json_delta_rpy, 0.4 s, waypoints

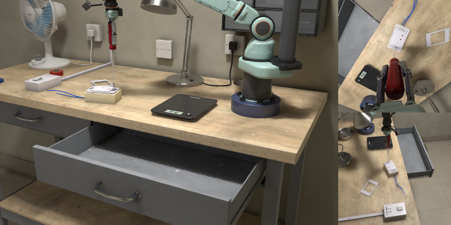R 455 -240 387, 1 -1 -100, 15 -99 1, 27. Camera 658 1141 617, -27 -90 -35, -96 29 0

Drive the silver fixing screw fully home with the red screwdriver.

{"arm": {"position": {"x": 0.3, "y": -0.3, "z": 1.7}, "rotation": {"roll": -0.5, "pitch": 0.7, "yaw": 63.5}, "grip": 0.00}}
